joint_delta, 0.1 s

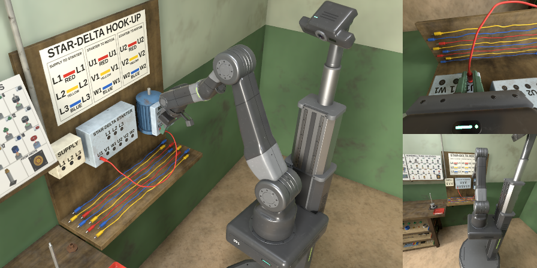R joints 87 34 86 5 33 -10, 33 -584 968, 7 -44 -89, 99 16 0, 12. Torso joints 437. Base. Camera 939 464 1903, -60 -56 -57, -68 73 0

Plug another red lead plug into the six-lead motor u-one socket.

R498498506495486504515 B500500500
